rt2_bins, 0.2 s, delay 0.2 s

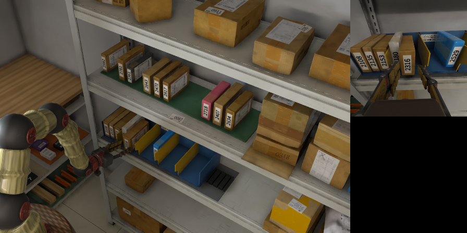R 713 194 74, 94 2 -35, 2 -100 0, 50. Base. Camera -233 -797 1483, 61 43 -67, 58 -81 0

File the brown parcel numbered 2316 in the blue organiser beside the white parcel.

0 128 128 128 128 128 127 235 128 128 128
